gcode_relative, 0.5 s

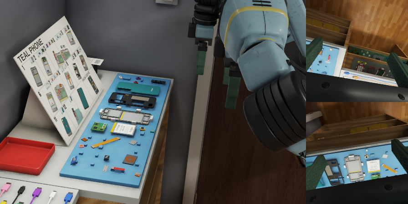R 387 -195 254, 0 0 -100, 0 100 0, 110. L 331 156 335, 0 0 -100, 0 100 0, 110. Base. Camera 436 1060 744, 6 -89 -45, -99 -10 7

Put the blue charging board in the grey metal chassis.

M100 (base) 90.1 46.6 11.1
